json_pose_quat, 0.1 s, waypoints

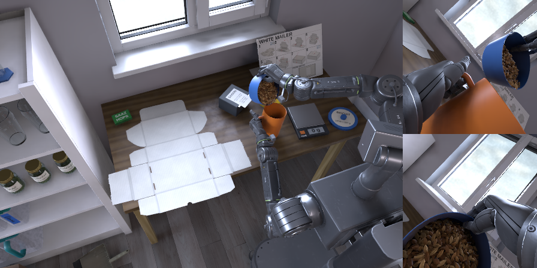R 666 34 296, 65 30 -70, 63 30 72, 0, tips 13 33 104, 18 44 106, 3 43 105, -11 40 102, -24 40 92. L 593 35 131, 68 -72 12, -72 -69 -7, 0, tips 45 -84 65, 19 -38 47, 4 -37 44, -10 -35 39, -24 -36 47. Base. Camera -175 559 1261, 55 -16 -82, -33 -94 -3
{"right": {"position": [0.666, 0.034, 0.296], "rotation": [0.208, 0.495, 0.778, 0.327], "gripper": 0.000, "thumb": [0.013, 0.033, 0.104], "index": [0.018, 0.044, 0.106], "middle": [0.003, 0.043, 0.105], "ring": [-0.011, 0.040, 0.102], "little": [-0.024, 0.040, 0.092]}, "left": {"position": [0.593, 0.035, 0.131], "rotation": [0.274, 0.597, -0.284, 0.698], "gripper": 0.000, "thumb": [0.045, -0.084, 0.065], "index": [0.019, -0.038, 0.047], "middle": [0.004, -0.037, 0.044], "ring": [-0.010, -0.035, 0.039], "little": [-0.024, -0.036, 0.047]}, "base": [0.000, 0.000, 0.000]}

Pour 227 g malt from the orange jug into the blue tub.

{"right": {"position": [0.663, 0.034, 0.296], "rotation": [0.211, 0.493, 0.775, 0.333], "thumb": [0.015, 0.061, 0.089], "index": [0.016, 0.024, 0.096], "middle": [0.004, 0.037, 0.102], "ring": [-0.010, 0.037, 0.101]}, "left": {"position": [0.593, 0.035, 0.132], "rotation": [0.273, 0.597, -0.285, 0.698], "thumb": [0.046, -0.084, 0.065], "index": [0.019, -0.039, 0.048], "middle": [0.004, -0.039, 0.045], "ring": [-0.011, -0.037, 0.039], "little": [-0.024, -0.037, 0.047]}}
